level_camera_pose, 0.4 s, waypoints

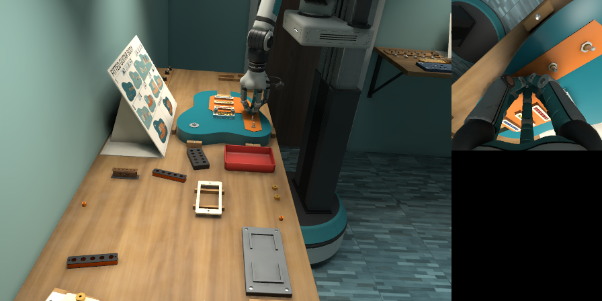R 135 539 1280, 0 100 0, -100 0 -1, 2, tips 0 -8 146, 8 -4 146, 6 7 146, -4 8 146, -9 -2 146. Base. Camera 600, 4 49 87, 100 -7 0
R534635570500600500400500499002t500500500i500500500m500500500r500500500l500500500 B500500500

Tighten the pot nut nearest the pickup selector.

R534635570500600500434500575000t500506497i489505493m493492493r505490493l510502494
